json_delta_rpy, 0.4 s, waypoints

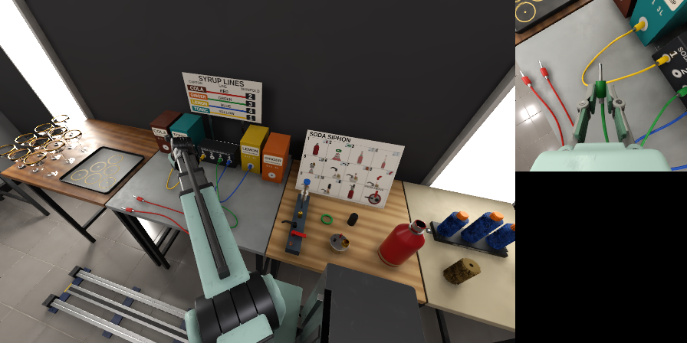R 550 -507 160, 50 -28 -82, -49 -87 -1, 16. Base. Head -73 45. Camera -21 92 857, 21 -68 -71, -96 -29 0

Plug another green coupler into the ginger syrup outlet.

{"arm": {"position": {"x": -177.3, "y": -36.3, "z": 7.4}, "rotation": {"roll": 1.3, "pitch": 2.4, "yaw": -29.0}, "grip": 0.00}, "head": {"pan": 0.1, "tilt": -0.1}}
